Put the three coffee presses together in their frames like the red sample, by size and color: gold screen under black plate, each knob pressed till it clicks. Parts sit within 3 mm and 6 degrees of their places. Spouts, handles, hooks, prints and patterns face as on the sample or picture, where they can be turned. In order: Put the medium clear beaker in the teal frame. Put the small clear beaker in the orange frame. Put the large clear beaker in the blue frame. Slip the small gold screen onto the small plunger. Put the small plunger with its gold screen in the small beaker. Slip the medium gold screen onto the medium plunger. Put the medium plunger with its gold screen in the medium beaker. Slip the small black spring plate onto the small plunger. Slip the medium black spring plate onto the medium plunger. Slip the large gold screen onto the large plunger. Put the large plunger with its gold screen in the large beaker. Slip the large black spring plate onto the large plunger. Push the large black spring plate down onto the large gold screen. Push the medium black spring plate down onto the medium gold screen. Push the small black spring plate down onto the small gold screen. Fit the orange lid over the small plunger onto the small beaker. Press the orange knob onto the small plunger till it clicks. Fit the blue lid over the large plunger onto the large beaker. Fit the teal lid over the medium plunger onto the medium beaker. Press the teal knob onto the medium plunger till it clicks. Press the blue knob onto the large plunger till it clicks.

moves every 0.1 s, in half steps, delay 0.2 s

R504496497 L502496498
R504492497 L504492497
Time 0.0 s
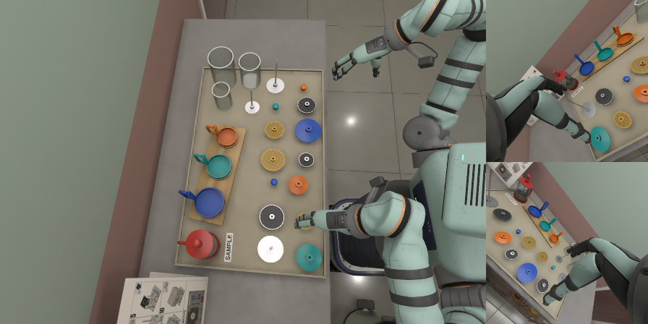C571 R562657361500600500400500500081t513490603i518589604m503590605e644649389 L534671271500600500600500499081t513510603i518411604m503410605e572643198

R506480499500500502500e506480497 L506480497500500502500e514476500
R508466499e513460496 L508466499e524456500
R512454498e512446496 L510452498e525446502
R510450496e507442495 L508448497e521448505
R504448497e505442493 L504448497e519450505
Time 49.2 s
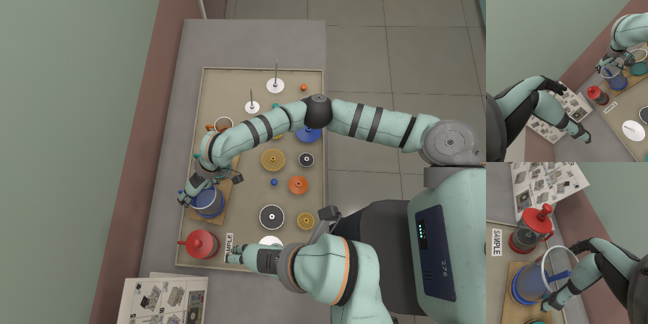C571 R456698294499600498419498442081t513483600i518593602m503593604e539670342 L499634252500600500600500493081t513510603i518411604m503410605e547600179

R504500499t500510503i500491503m500497500
R502506500502500500500t500525504i500483504m500493500
R502512500t501538503i499475505m500488501
R502518500i499475505
R500522500t501537503i499474505m500487502
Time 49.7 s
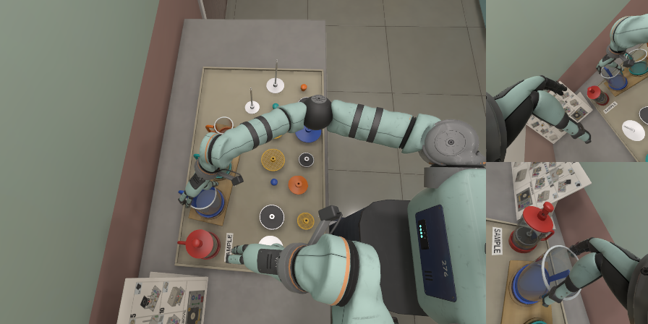C571 R456699294499600499419499442081t513489603i518591603m503589605e539670342 L499634252500600500600500493081t513510603i518411604m503410605e547600179

R500520500t501532503i499476505m500488501
R500520500t501523504i499482505m500492502
Rt501516504i500487504m501495501
R500520500502500498500t501513503i500490503m501497500
Rt501515504i500488504m501496501
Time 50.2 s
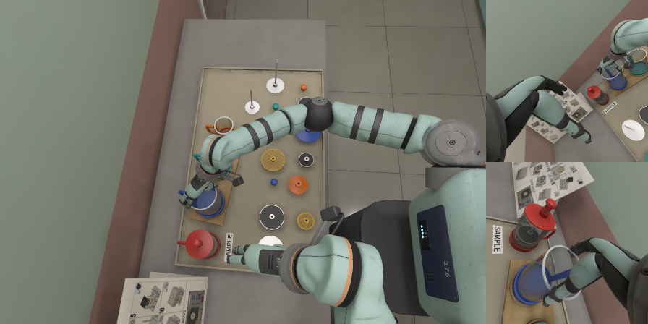C571 R456702294498600499419498442081t512488603i517592603m503589605e539672341 L500634251500600500600500493081t513510603i518411604m503410605e547600179

R500520502t501528505i500481505m500492501
R500518502t502539503i500473505m500488501
R502506502
R504496501t501529505i500481505m500491501
R502496502t500508502i500494502m500497500
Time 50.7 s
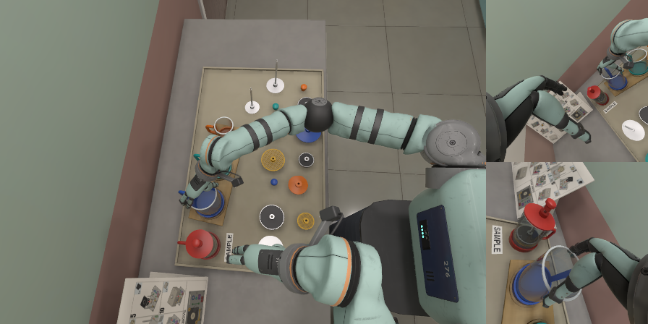C571 R456702294499600499419499442081t512488603i518590604m503588605e539671341 L500634251500600500600500493081t513510603i518411604m503410605e547600180

R504496499t500497499i500501500m500501500
R506496499t500498499i499501499
Rt500497499i499502499m500502500
Rt500497498i499502498m500502499
Rt500495497i500505497m500506496
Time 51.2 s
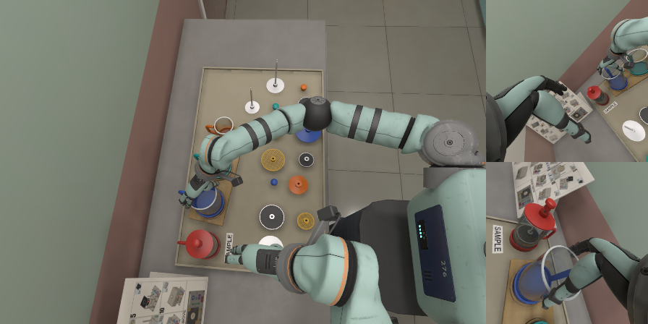C571 R456701294500600500419500442081t512486602i518592603m503590605e539671342 L499634252500600500600500493081t513510603i518411604m503410605e547600179

Rt500498498i500503498
hold
Rm501502499
hold
hold
R502494500t501500500
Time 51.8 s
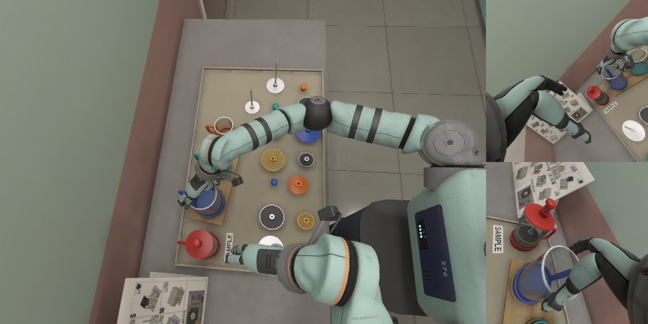C571 R456701294500600500419500442081t512483599i517596600m503596601e539671342 L499634252500600500600500493081t513510603i518411604m503410605e547600179

R502490500
R504484499
R504474499
R502466498
R502470498
R504480499
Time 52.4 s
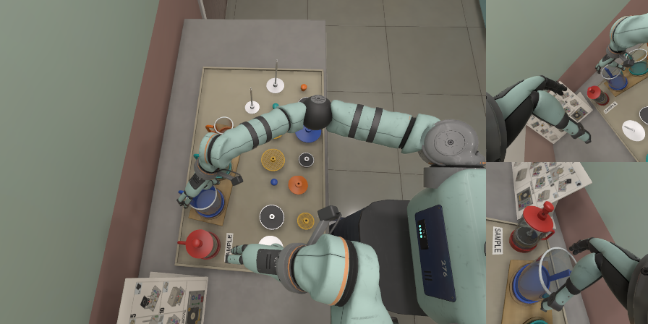C571 R456698294500600500419500442081t513483599i517596600m504596601e539669342 L499634252500600500600500493081t513510603i518411604m503410605e547600179

R504490499
hold
hold
hold
hold
hold
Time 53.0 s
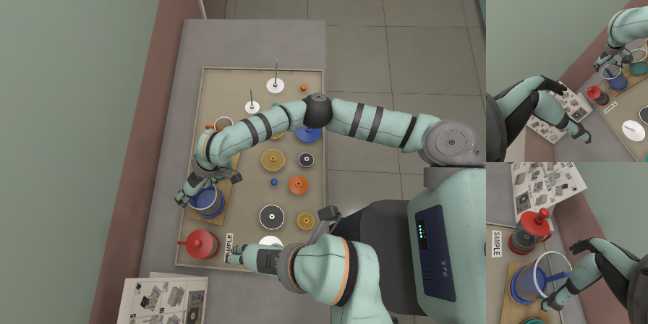C571 R456694294500600500419500442081t513483599i517596600m504596601e538667341 L499634252500600500600500493081t513510603i518411604m503410605e547600179

R502498500
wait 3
R504496499t500501501i500499501m500494501
Rt500503502i498497502m500470499
Rt500505503i497494503m500450484
Rt500506503i496494503m501449465
Ri497495502m502468466
hold
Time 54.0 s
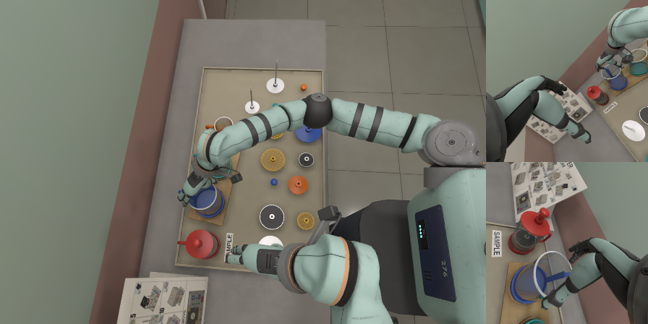C571 R456694294500600500419500442077t513486601i515593602m503558595e538667342 L499634252500600500600500493081t513510603i518411604m503410605e547600179

hold
Rm500499494
R504496499t500501500i500499500
R512490498498500500500
R524486496498500498500t500503501i500498501
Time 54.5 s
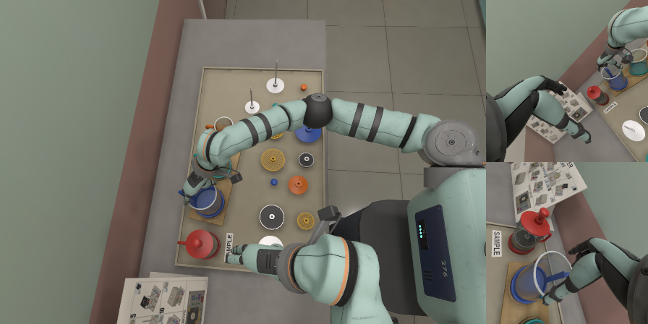C571 R456694294500600500419500442061t513489603i513589604m505537564e538667342 L499634252500600500600500493081t513510603i518411604m503410605e547600179

R543488493495500497500
R563494488493500495500t500504501i500496501
R571500486493500495500
R571506488493500493500t500505501i500496501
R567510489493500493500t500506501i500495501
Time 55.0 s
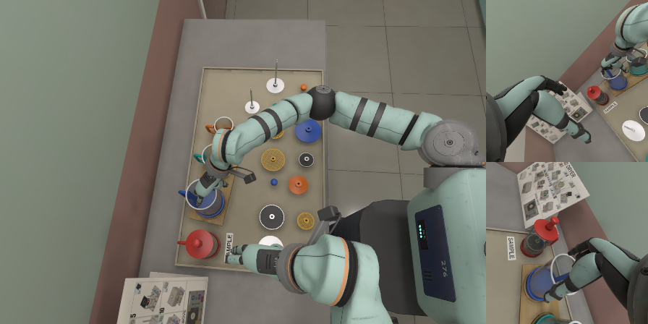C571 R467693292502600496419499442055t513493604i513585605m505537562e542668348 L499634252500600500600500493081t513510603i518411604m503410605e547600179

R563512488493500493500t500515502i500486502m500500498
R561512488491500493500t500504500i500496500m500500501
R559512488491498493500t500506501i500494501m500500499
R559514488492498491500t500495499i500505499m500500501
R557514489492500491500t500499499i500500499
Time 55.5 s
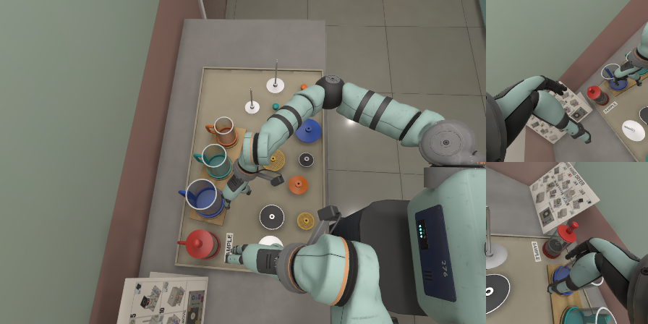C571 R485696289507599489418499442040t513504606i513575606m505537562e549672358 L499634252500600500600500493081t513510603i518411604m503410605e547600179

R555516489491500493500i500502499
R555516489491500493500t500503499i500499499
R555516489493500493500i500497500
R553518489493498495500t500504500
R553520489493498493500t500504500i500495500
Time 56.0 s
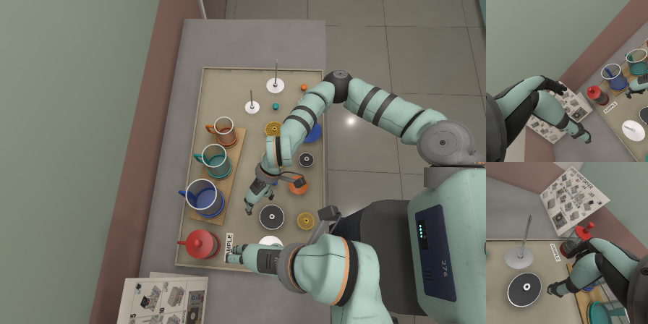C571 R500701286513597481418500442041t513503605i513576605m505537562e556676365 L499634252500600500600500493081t513510603i518411604m503410605e547600179

R555522491493500493500t500504500
R555524489493500493500i500496500
R555526489493500493500t500506500i500496500e528530512
R555528489493500495500t500504500i500495500
R557532489493500495500t500506500
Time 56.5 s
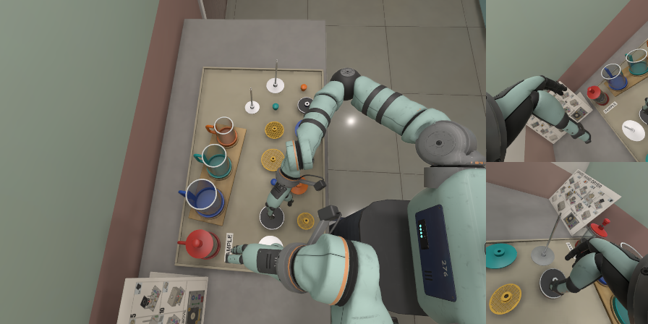C571 R515708283518595474418500442033t513508604i513570606m505537562e564680369 L499634252500600500600500493081t513510603i518411604m503410605e547600179

R557538489491500493500i500495500
R557544489491498493500t500504500i500495500
R551550490493498495500t500504500i500495500
R541554491495500495500i500495500
R525546494t500504500
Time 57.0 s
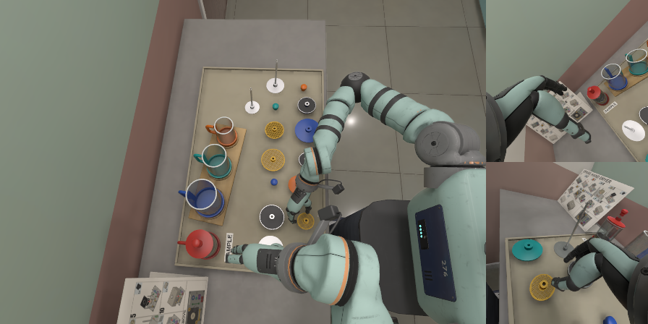C571 R531719280523591467419499442023t513515604i513563606m505537562e574689372 L499634252500600500600500493081t513510603i518411604m503410605e547600179

R512530498t500502499i500497499
R506514499t500513497i501486496m500500499
R502502498t500501500i500497500m500500501
Rt500512497i501488497m500500499
Rt499496502i499507502m500500501
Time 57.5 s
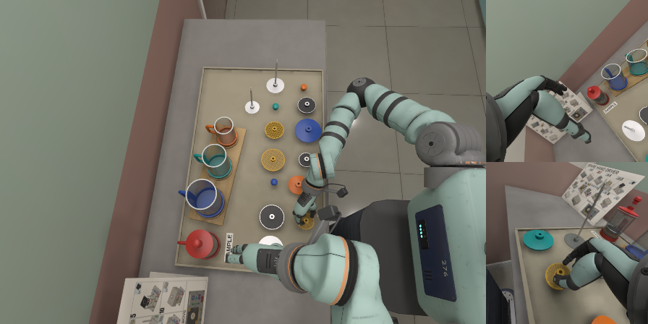C571 R535729279525590465419500442010t513523603i513553604m505537562e581696372 L499634252500600500600500493081t513510603i518411604m503410605e547600179

Rt499496501
hold
hold
R500496498
hold
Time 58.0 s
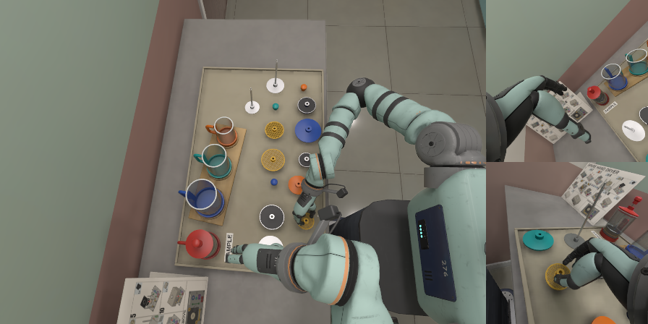C571 R535729279525590465419500442014t512521604i513558605m505537563e580696372 L499634252500600500600500493081t513510603i518411604m503410605e547600179

hold
hold
R502506500t500503499i500496499m500500499
R504514499500498502500t501507499i501492499m500500498
R504518499t500502500i500498500m500500499
R502516500t501505499i501496499m500500499
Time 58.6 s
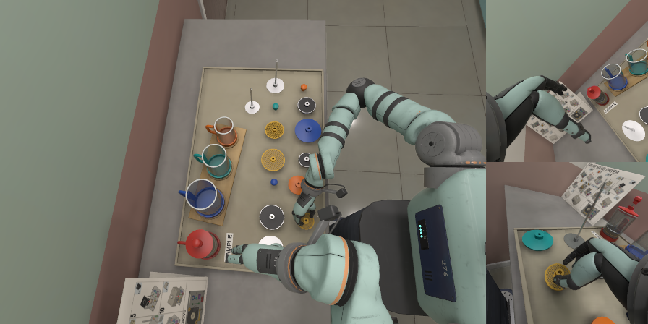C571 R535729279525590465419500442015t512520604i513558605m505537563e580697372 L499634252500600500600500493081t513510603i518411604m503410605e547600179

R500508498t500501501i500498501m500500501
R502502498t500502501
Rt500502501i500498501
Rt499503501i499499500
Rt500502499i500495498
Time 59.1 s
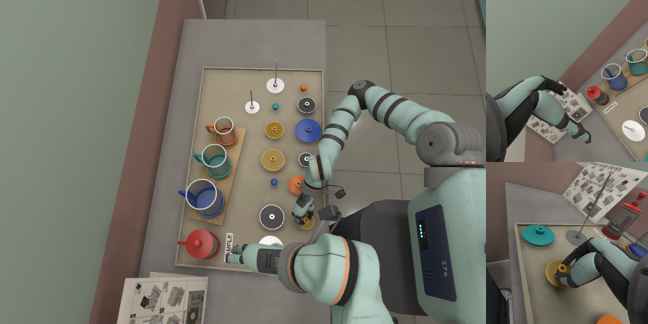C571 R535733279524591465419499441007t513525604i513552606m505537562e582698371 L499634252500600500600500493081t513510603i518411604m503410605e547600179

R502500498t500506498i501491497m500500498
R502490498t500510496i502487495m500500497
R502478500502502500500i502488496
R499462508500506500500t500507498i501492498m500500497e497484509
R495448521500510500500t500504499i501496499e501472516
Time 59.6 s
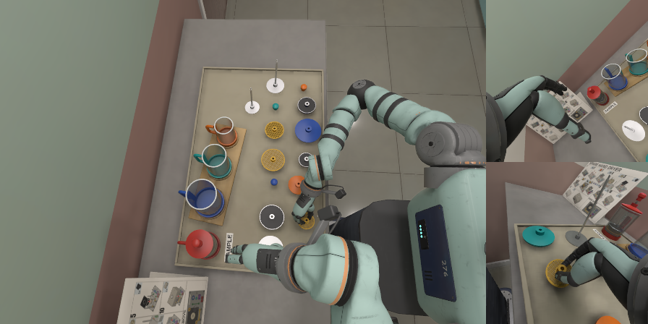C571 R535732279524591466419500441004t513527604i513550605m505537560e581698371 L499634252500600500600500493081t513510603i518411604m503410605e547600180

R487440543500518500500m500500497
R476436565500524500500
R471440580500526500500t500505499m500500498
R470448586500528500500t500507498i500494498m500500498
R468454588500532500500t501508498i501493498
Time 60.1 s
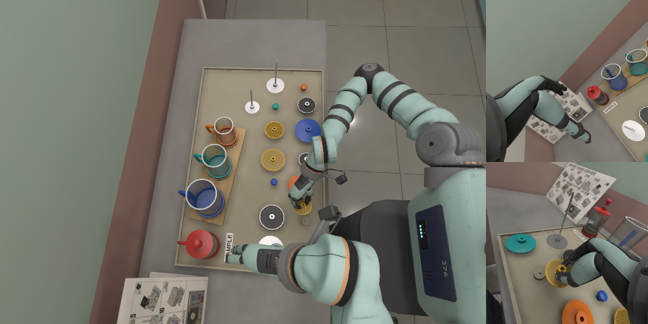C571 R530717291519591462411500455005t513526604i514550605m505537557e584687378 L499634252500600500600500493081t513510603i518411604m503410605e547600179

R466458591500534500500t501509497i501492497m500500498
R467462593500534500500t501510497i502491497
R467464593502534500500t501511497i502489497m500501498e541448514
R467466593502534502500e536450508
R467468595502536502500e531450505
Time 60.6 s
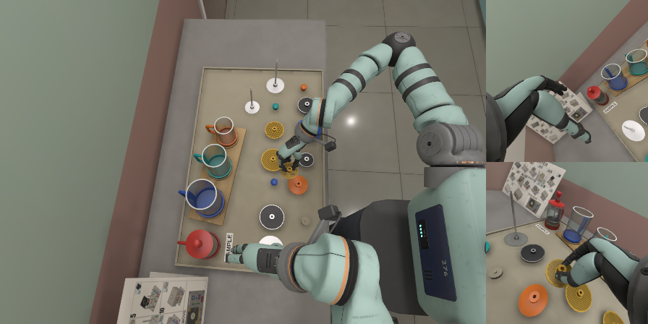C571 R520705317507590458401500485004t513527604i514550605m505537554e597667386 L499634252500600500600500493081t513510603i518411604m503410605e547600179

R465470595500536500500i501489496e522454500
R465474595500536500500e512462498
R465476595502534500500e508474499
R465476595502534502500
R465482597502534502500
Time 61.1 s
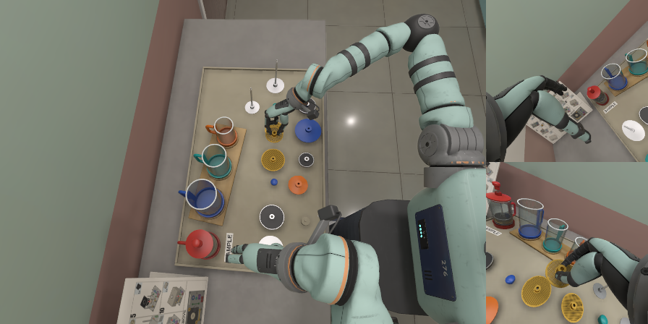C571 R510698345492590458402500519004t513527604i514549605m505538553e604653387 L499634252500600500600500493081t513510603i518411604m503410605e547600179

R465486597502532500500
R465490597502530500500
R465496595502528500500
R468508586502524500500
R474518573502518502500
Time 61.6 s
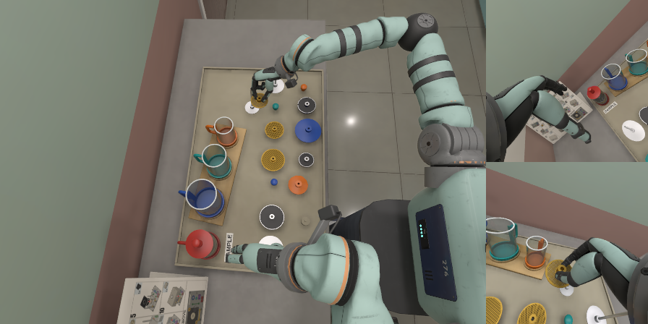C571 R499694373480591463412500547004t513527604i513549605m505538553e603652387 L499634252500600500600500493081t513510603i518411604m503410605e547600179

R483524545
R493524517
R500514502t501509497i501492497
Rt501506498i501495498
Rt501504499i501496499m500500501
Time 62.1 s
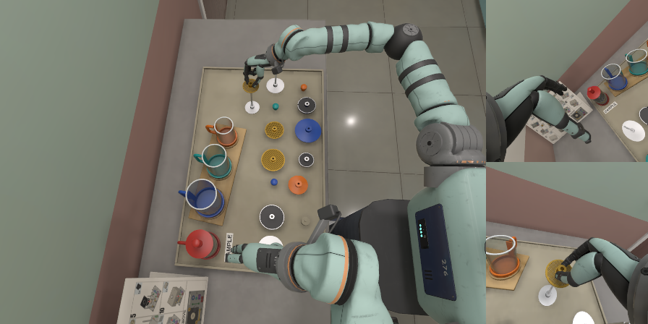C571 R493700387476591465417500556004t513527604i513549605m505538553e598660387 L499634252500600500600500493081t513510603i518411604m503410605e547600179

Rm500499502
Ri500496499
hold
R502500498
R502504498504500499500
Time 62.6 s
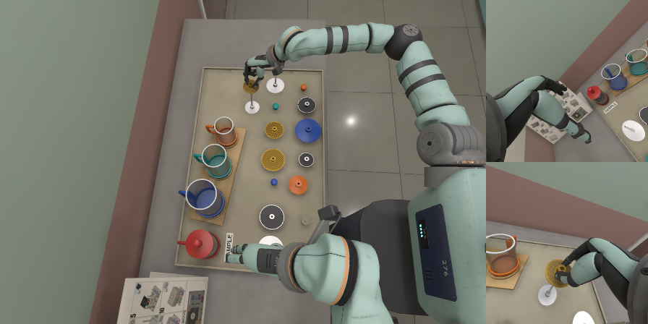C571 R494700387476591466417499556005t514526604i513550606m505537555e598661387 L499634252500600500600500493081t513510603i518411604m503410605e547600179

R502508498506500499500
R501510496
R501510496
R502510498
R502514500
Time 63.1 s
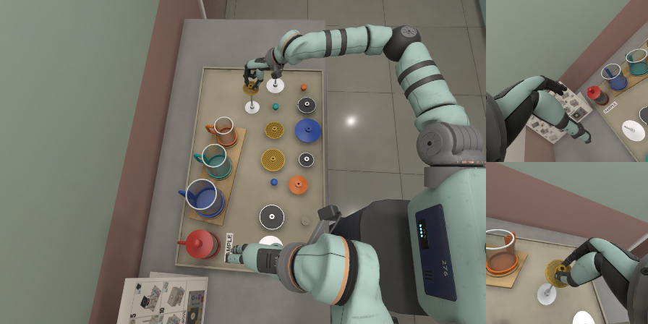C571 R493703387477592468417499556005t514526604i513550606m505537555e598662387 L499634252500600500600500493081t513510603i518411604m503410605e547600179

R504520497
R504536497
R502554498
R502566498
R502570498
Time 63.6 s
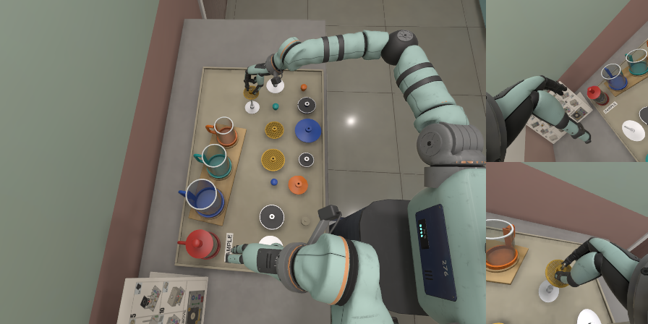C571 R493711387477592468417499556005t514526604i513550606m505537555e598665387 L499634252500600500600500493081t513510603i518411604m503410605e547600179

R502564498t499505499m500500501
R504552497
R504538497
R502522498
R502510500
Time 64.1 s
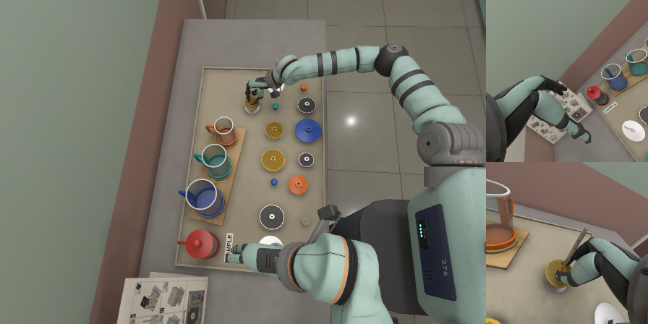C571 R493729387477592468417499556005t513526604i513550606m505537555e597676385 L499634252500600500600500493081t513510603i518411604m503410605e547600179

hold
Ri501495498
R502498498t500506498i501493498
Rt500507498i501492498m500501499
Rt500504499i501496499m500500499
